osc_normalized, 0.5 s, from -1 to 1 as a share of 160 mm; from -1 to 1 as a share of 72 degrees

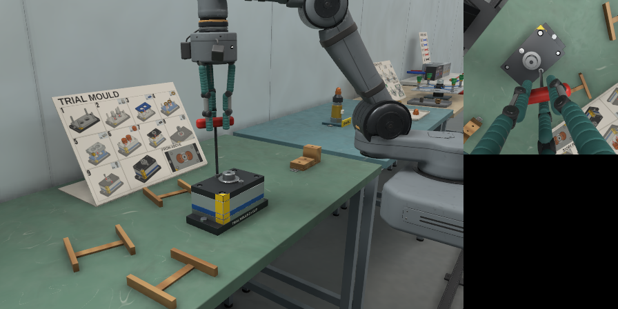R 502 287 221, -2 0 -100, 1 100 0, 29. Base. Camera -65 922 411, 60 -74 -30, -77 -63 -1

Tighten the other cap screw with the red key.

[0.022, 0.013, -0.002, -0.010, -0.008, -0.785, 0.68, 0.000, 0.000, 0.000]
